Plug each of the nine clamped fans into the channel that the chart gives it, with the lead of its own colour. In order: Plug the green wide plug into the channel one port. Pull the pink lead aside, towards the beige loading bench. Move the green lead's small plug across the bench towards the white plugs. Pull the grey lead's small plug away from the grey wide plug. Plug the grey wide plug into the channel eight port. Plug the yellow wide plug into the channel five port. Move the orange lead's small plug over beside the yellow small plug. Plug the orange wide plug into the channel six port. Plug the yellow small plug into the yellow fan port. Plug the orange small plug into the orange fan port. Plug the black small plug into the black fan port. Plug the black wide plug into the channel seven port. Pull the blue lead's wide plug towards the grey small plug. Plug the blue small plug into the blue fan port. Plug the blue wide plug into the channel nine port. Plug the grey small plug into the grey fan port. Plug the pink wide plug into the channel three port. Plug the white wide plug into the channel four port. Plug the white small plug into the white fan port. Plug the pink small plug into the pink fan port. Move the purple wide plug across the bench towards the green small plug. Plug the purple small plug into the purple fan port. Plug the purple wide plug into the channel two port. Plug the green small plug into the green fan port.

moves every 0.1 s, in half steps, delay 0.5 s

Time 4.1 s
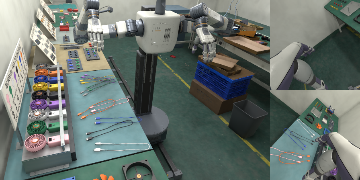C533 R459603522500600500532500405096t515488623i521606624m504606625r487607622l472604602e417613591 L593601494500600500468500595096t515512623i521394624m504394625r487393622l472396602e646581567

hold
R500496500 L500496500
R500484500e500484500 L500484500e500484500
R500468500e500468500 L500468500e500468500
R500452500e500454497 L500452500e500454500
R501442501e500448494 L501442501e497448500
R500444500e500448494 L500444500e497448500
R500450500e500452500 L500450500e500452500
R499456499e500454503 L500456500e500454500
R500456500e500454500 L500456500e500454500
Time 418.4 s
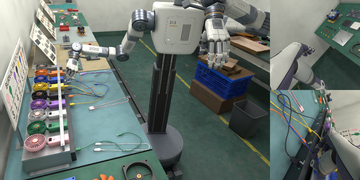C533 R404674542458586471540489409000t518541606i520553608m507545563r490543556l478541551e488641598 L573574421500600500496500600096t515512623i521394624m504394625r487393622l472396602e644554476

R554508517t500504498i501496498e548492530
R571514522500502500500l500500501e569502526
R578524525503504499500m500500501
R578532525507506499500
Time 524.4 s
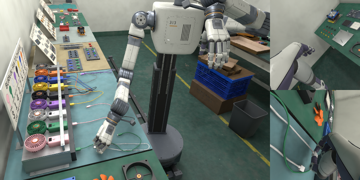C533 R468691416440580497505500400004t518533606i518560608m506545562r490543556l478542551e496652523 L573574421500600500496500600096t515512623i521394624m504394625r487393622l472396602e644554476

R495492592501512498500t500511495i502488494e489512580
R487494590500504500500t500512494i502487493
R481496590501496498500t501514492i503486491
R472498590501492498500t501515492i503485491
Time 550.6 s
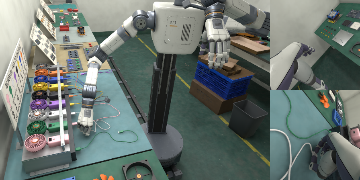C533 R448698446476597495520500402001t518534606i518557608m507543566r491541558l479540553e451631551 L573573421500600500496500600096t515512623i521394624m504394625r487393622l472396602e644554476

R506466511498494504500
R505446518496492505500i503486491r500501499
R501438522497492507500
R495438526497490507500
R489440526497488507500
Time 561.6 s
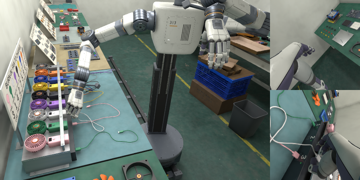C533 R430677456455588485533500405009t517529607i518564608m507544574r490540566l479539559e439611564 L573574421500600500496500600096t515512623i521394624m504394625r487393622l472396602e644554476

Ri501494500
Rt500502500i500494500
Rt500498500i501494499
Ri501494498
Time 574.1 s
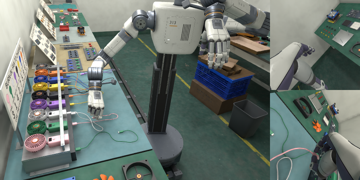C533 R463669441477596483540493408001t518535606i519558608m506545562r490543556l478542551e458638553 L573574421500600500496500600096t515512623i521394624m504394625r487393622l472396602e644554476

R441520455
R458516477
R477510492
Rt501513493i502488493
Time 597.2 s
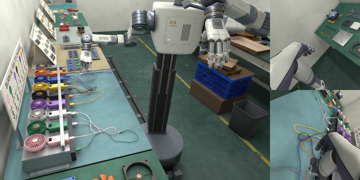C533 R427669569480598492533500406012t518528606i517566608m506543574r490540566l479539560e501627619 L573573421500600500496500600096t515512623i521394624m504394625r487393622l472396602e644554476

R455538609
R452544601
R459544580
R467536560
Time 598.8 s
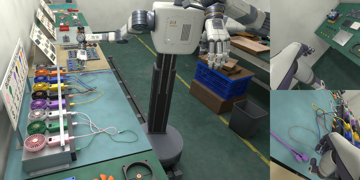C533 R411685606480598493533500406013t518527606i517567608m506543574r490540566l479539560e486621618 L573574421500600500496500600096t515512623i521394624m504394625r487393622l472396602e644554476

hold
hold
R499508502t499500501i499501502
hold
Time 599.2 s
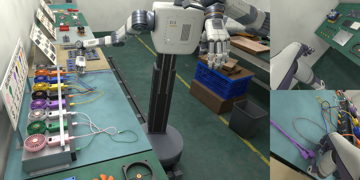C533 R408697605481598493533500406014t518526606i517567608m506543574r490540566l479539560e479624612 L573574421500600500496500600096t515512623i521394624m504394625r487393622l472396602e644554476

Rt500505501i500497502
Ri500496501
hold
Rt500503500i500496501
Ri500496501
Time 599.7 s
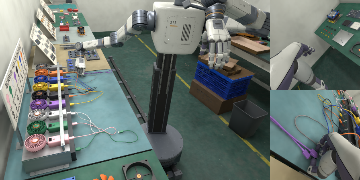C533 R407699604481598493533500406014t518526606i517567606m506543574r490540566l479539560e477625610 L573574421500600500496500600096t515512623i521394624m504394625r487393622l472396602e644554476

Rt500498500
Ri500496501
Ri500496501
Rt500498500i500496501
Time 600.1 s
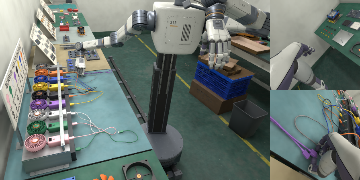C533 R407699604481598493533500406009t517530607i518565607m506543574r490540566l479539560e477625610 L574574420500600500496500600096t515512623i521394624m504394625r487393622l472396602e645554476

Rt500503499i500498500r500500499
Rt501510497i501492497m500500497r500500497l501501498
R499508506502502501500t501515494i502487494l501500497
Rt502514494i503487494m500500497r500500497l501500497
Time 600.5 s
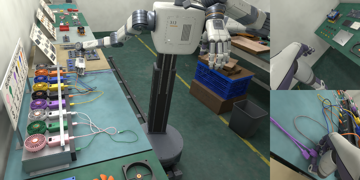C533 R407699604481598493534500406009t517529606i518563607m506543574r490540566l479539560e477625610 L574574420500600500496500600096t515512623i521394624m504394625r487393622l472396602e645554476

Rm500500497r500500497l501500497
R502504505t501511495i502487494m500500497r500500497
R505500504t501511494i501486494m500500497r500500497l500500498
R505492502m500500497r500500497l500500498
R506482501t501512494m500500497l500500498
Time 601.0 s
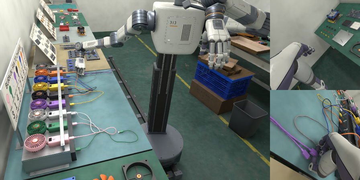C533 R407699604481598493533500406003t518534605i518561606m506543572r490540564l479539558e477625610 L573574420500600500496500600096t515512623i521394624m504394625r487393622l472396602e644554476

R510470498t500511495m500500497r500501498l500501498
R513458495t500507497i500491496m500500497r500501498l500501498
R511462494t500505498i500493497m500501498
R508478497r499501499l500501499
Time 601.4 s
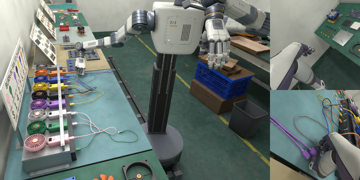C533 R407699604480598493533500405001t518535605i518561606m506543568r490540560l479539555e478625610 L573574420500600500496500600096t515512623i521394624m504394625r487393622l472396602e644554476

Rm500501499
Rr500502499l500501499
R498500499
hold
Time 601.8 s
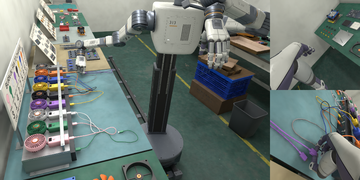C533 R409694604480598494533501405002t518535605i519560607m506543564r490540558l479540552e482625613 L573574421500600500496500600096t515512623i521394624m504394625r487393622l472396602e644554476

hold
hold
hold
hold
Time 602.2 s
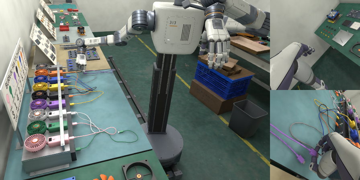C533 R410691603480598494533501406003t518534606i519560607m506545563r490542556l478541551e484624615 L573574421500600500496500600096t515512623i521394624m504394625r487393622l472396602e644554476

R524490495500490500500
R550480489500480500500
R580472481498470499500
R594470469498464499500t501508496i501492496r499501500
R599476454498462499500t501510495i501490496
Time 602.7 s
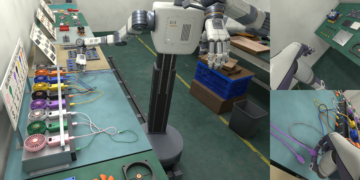C533 R410691603480598494533500406003t518533606i519560607m506545563r490542556l478541551e484624615 L573574421500600500496500600096t515512623i521394624m504394625r487393622l472396602e644554476

R594484440500462500500t501512495i501489495
R587492426499464497500t501513494i502488494
R580498417499468497500t502514492i503487492
R575500408499472497500t502515492i503486492
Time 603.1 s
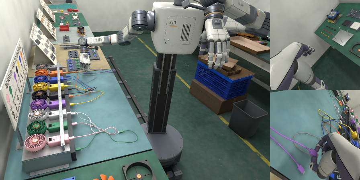C533 R420687600481598491546500411003t518533606i519560607m506545563r490543556l478541551e491624618 L573574421500600500496500600096t515512623i521394624m504394625r487393622l472396602e644554476

R569502406498478499500
R559500399498486499500t502514493
R552500396t502512494i501487492e511510494
R545500391t501508496i501491495e501510492
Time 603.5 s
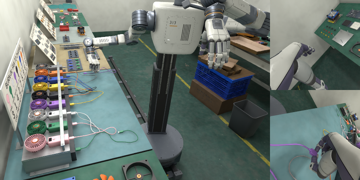C533 R438684589484598487566501425003t518534606i518559608m506545563r490543556l478542551e504624621 L573574421500600500496500600096t515512623i521394624m504394625r487393622l472396602e644554476

R542500394t501506497i501492496e497518486
R539502390t501508496i502491495e495532472
R538502392t500506498i501493497e495538465
R537506390500510500500e503544458
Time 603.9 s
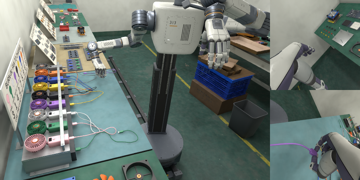C533 R450684570486598485575500434002t518534605i519560608m506545563r490543556l478542551e510627619 L573574421500600500496500600096t515512623i521394624m504394625r487393622l472396602e644554476

R535510389500520500500e508544456
R534512388500528500500e502532466
R532514392498530499500t501508496i501493496e489520476
R530516395498532499500t501509495i501491495e477512483
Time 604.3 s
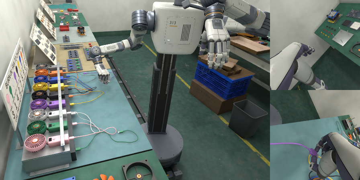C533 R459685549486598485575500434003t518534606i519559608m506545563r490543556l478542551e510631617 L573574421500600500496500600096t515512623i521394624m504394625r487393622l472396602e644554476

R528522401498534499500t501511494i502490494e467508486
R524534406499530502500t501512494i502489494e455506483
R519548417499524502500t502514494i503487493e448508479
R510554443t502515493i503486492e451502483
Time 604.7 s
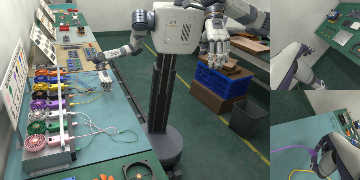C533 R465686528484598487566501425003t518533606i518559608m506545563r490543556l478542551e510639609 L573574421500600500496500600096t515512623i521394624m504394625r487393622l472396602e644554476

R505548469498506499500e460496491
R500530489e477494499
Re490498502
Rt501513494i502487493
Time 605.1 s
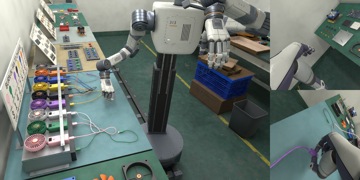C533 R470692509482598490549500413003t518534606i518559607m506545563r490543556l478542551e504641605 L573574421500600500496500600096t515512623i521394624m504394625r487393622l472396602e644554476

Rt501514493i503486492
hold
Rt501507496i502492496
R499502502t500501500i500499500e489492504
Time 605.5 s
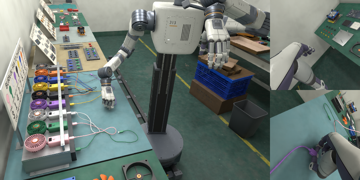C533 R471699503482598490545500411002t518534606i518559607m506545563r490543556l478542551e496641603 L573574421500600500496500600096t515512623i521394624m504394625r487393622l472396602e644554476

Rt500498500i499502500e487490505
Rt500496501i499504500
R499502502t499493500i499508500m500499503r500499502l500499501
Rt499492500i499509500m500499506r500498505l501498505
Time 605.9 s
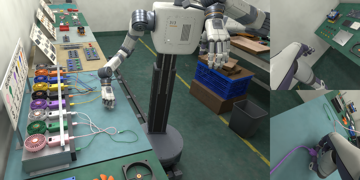C533 R471699503482598490545499411003t518534606i518559607m506545563r490543556l478542551e496641603 L573574421500600500496500600096t515512623i521394624m504394625r487393622l472396602e644554476

Rt499493500i499508500m500500507r500499504l500499504
Rt500498500i499505501m500500506r501497504l500499503
Rt500501500m500500505r500498504l501499504
Rt500502500m500500504l501499504
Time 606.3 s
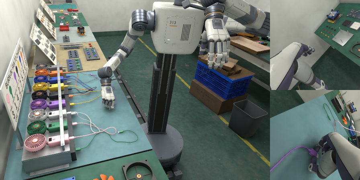C533 R471699503482598490545499411007t518531606i518562607m506545563r490543556l478541551e494640604 L573574421500600500496500600096t515512623i521394624m504394625r487393622l472396602e644554476

R500502500r500500502
Ri500501501r500500502
Rl500500501
Ri500500502r500501501
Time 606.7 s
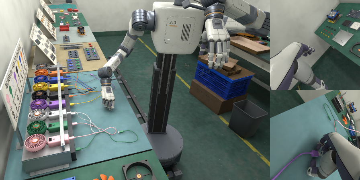C533 R471699503482598490545500411017t517524606i517570607m506544571r490540562l478539555e494639604 L573574421500600500496500600096t515512623i521394624m504394625r487393622l472396602e644554476

Rr500501501
Ri500500502
Ri500500501
R498494504
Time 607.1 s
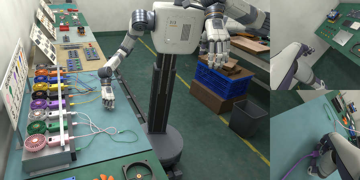C533 R471699503482598490545499411016t517525606i517570607m506544574r490539565l479539559e494639604 L573574421500600500496500600096t515512623i521394624m504394625r487393622l472396602e644554476

R500472511i500500501
R496450524502496501500i500499500
R490442544500482500500i500499499
R480446566500470500500e455428553
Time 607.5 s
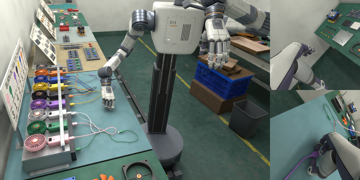C533 R471699503482598490545499411015t517526606i517569608m506544574r490540566l478539559e494639604 L573574421500600500496500600096t515512623i521394624m504394625r487393622l472396602e645554476

R469458587500464500500e483436554
R460466602500468500500e518454549
R456476612500470500500e536466542
R455482613500474500500t500501500i500499500e526458540
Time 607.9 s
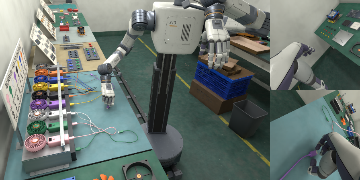C533 R471692506482598490547500412015t517526606i517569609m506544574r490540566l478539559e493637606 L573574420500600500496500600096t515512623i521394624m504394625r487393622l472396602e644554476

R455488613500478500500t500505498i501494498m500500499r500500498l500501499e514450537
R453492613501484498500t500501500i500498500m500500501r500500499l501500500e517460531
R450494614t501507498i501494498m500500498r500500498l501500499e539494515
R449494613502500501500t500500501i500499500m500500501r500500501l500500501e555524500
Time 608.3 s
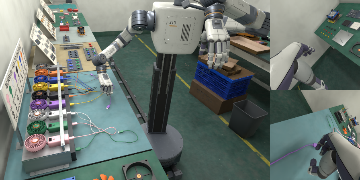C533 R465684523484598486565500424015t517526606i517568608m506544574r490540566l478539559e490626616 L573574421500600500496500600096t515512623i521394624m504394625r487393622l472396602e645554476

R451496612i500501501e550532491
R449498611502504501500l500500501e534530487
R448498610503506499500e514512493
R446500605503514499500
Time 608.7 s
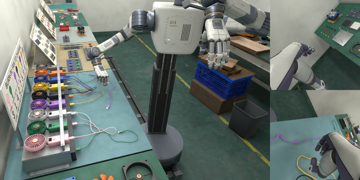C533 R456682545486598484575499433011t517528606i518565607m506544574r490540565l479539559e494617623 L573574421500600500496500600096t515512623i521394624m504394625r487393622l472396602e645554476

R443500602503524499500e497496503
R444500593502534501500e501512494
R447498586502540501500e501514492
R452500575502540501500
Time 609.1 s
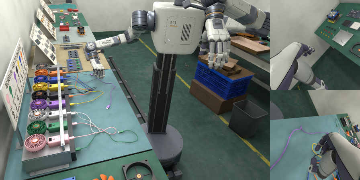C533 R447681566486598484574499432010t517529606i518565608m506544574r490540566l479539560e503622623 L573573421500600500496500600096t515512623i521394624m504394625r487393622l472396602e644554476

R454500565502540501500
R456500561502540501500
R452500564500540500500e488514488
R453502567500540500500e483516484
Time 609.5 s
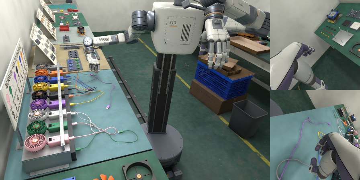C533 R436680585484598487561499421011t517529606i518565608m506544574r490540566l479539560e503622622 L573574421500600500496500600096t515512623i521394624m504394625r487393622l472396602e645554476

R457504558500536500500
R467502547502530501500
R481502524502518501500
R494500508
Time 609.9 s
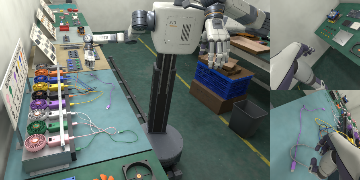C533 R427680598481598492538500408011t517529606i518565608m506544574r490540566l479539560e503623622 L573574421500600500496500600096t515512623i521394624m504394625r487393622l472396602e644554476

hold
hold
hold
Re499520487
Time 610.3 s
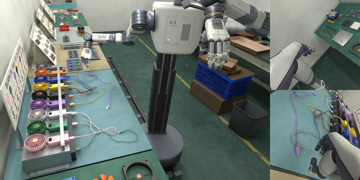C533 R419681609480598496516499401011t517529606i518565608m506544574r490540566l479539560e499624620 L573574421500600500496500600096t515512623i521394624m504394625r487393622l472396602e645554476

Re497540468
Re490554454
Re486552448
Re480548446
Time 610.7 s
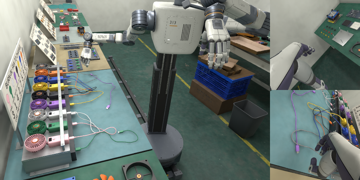C533 R419681609480598497515500401011t517529606i518565608m506544574r490540566l479539560e499624620 L573574421500600500496500600096t515512623i521394624m504394625r487393622l472396602e645554476

Re476544444
R502504501502506501500e487540451
R505510498502520501500e513532466
R511516496503532503500
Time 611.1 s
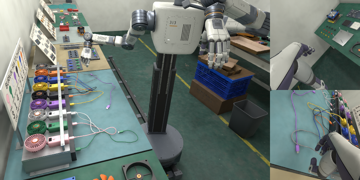C533 R419681609479598496515500401011t517529606i518565608m506544574r490540566l479539560e499630615 L573574421500600500496500600096t515512623i521394624m504394625r487393622l472396602e644554476

R511520494502538505500
R511520494502540505500
R511520496500542504500
R511520496502542505500e543532457
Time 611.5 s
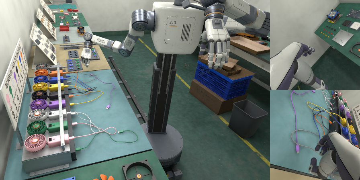C533 R419681609479598497513500401011t517529606i518565608m506544574r490540566l479539560e495639605 L573574421500600500496500600096t515512623i521394624m504394625r487393622l472396602e645554476

R512522497502542505500e538536447
R511520494502540505500e533534440
R511520494502540505500e525534432
R511520494502540505500e518534423
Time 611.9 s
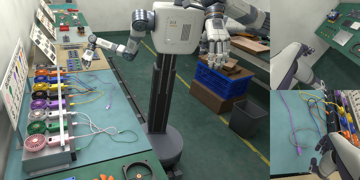C533 R421685609476597505484501401011t517529606i518565608m506544574r490540566l479539560e505646598 L573574421500600500496500600096t515512623i521394624m504394625r487393622l472396602e644554476

R511522494502540505500e512532413
R511522496502538505500e505526413
R511528496503534503500e502520420
R511532496501526503500e501514437
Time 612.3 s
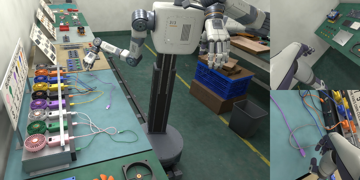C533 R423688608476596511461501408011t517529606i518565608m506544574r490540566l479539560e510651590 L573574421500600500496500600096t515512623i521394624m504394625r487393622l472396602e644554476

R509538493e501510452
R508534492e502506470
R505522493
R503508497501500498500
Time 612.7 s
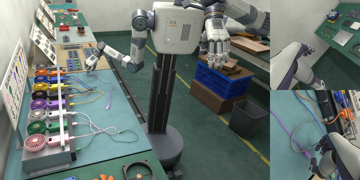C533 R425693608476595519438500421011t517529606i518565608m506544574r490540566l479539560e513657575 L573573421500600500496500600096t515512623i521394624m504394625r487393622l472396602e644554476

hold
R503508497
R503506497t500503500i500497501
R506490496t500505500i500496501
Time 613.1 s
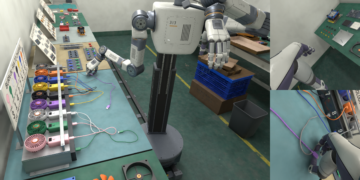C533 R427699607477595521432499427010t517529606i518565607m506544574r490540566l479539560e513659565 L573574421500600500496500600096t515512623i521394624m504394625r487393622l472396602e644554476

R512470492
R523460482t501503499i501496498m500500499r500500499l500500499e505502474
R537466466500496500500t502509496i502491495m500500497r500500497l500500497e498504445
R545486452499490497500t500499500i500499500m499500500r500500501l501500500e499504428
R547500446497486497500t500502499i500495499m500500499r500500499l501500500e505502433
R546514446497486497500t499496502i499504502m500500502r500500502l500500502e501500433
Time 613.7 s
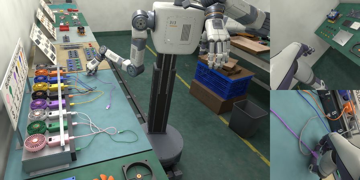C533 R427698606477595521431500427008t517531606i518564608m506544574r490540566l479539560e513659565 L573574421500600500496500600096t515512623i521394624m504394625r487393622l472396602e644554476

R545524447497486497500l500500501e496498429
R533532460497490497500e498496445
R520536474499494497500i500501501e505496469
R507528490
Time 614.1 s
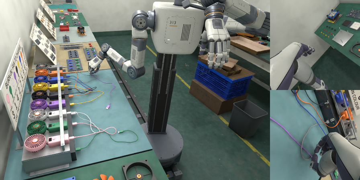C533 R433692601477595520433500425000t518538604i519557605m506544573r490540564l479539558e514660556 L573573421500600500496500600096t515512623i521394624m504394625r487393622l472396602e644554476

R502514496
R503508499
hold
hold
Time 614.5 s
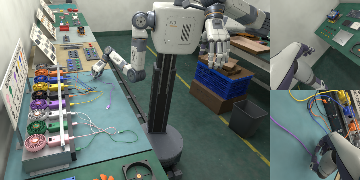C533 R442696591477596517440500420003t517534606i518560607m506544574r490540566l479539560e514660543 L573574421500600500496500600096t515512623i521394624m504394625r487393622l472396602e644554476

Rt500504500i500496501
hold
hold
Rt500502501i500496501
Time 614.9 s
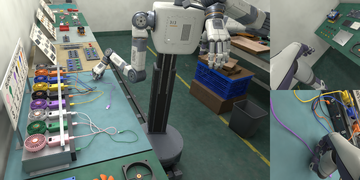C533 R442699590477596517441500419003t517534606i518560607m506544574r490540566l479539560e515659542 L573574421500600500496500600096t515512623i521394624m504394625r487393622l472396602e644554476

Ri500496501
Rt500499500
Rt500497500i500495500
hold
hold
